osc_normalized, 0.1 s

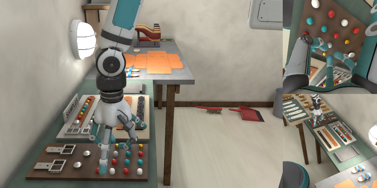R 454 331 32, 0 0 -100, 100 0 0, 21, tips 0 -19 133, 113 -37 129, 11 15 133, -11 15 133, -113 -36 129. Base. Camera 134 798 437, 41 -82 -40, -90 -44 -1

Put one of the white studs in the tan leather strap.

[0.001, 0.000, -0.050, 0.000, 0.000, 0.000, 0.72, 0.000, 0.000, 0.000, 0.000, 0.000, 0.000, 0.000, 0.000, 0.000, 0.000, 0.000, 0.000, 0.000, 0.000, 0.000, 0.000, 0.000, 0.000]
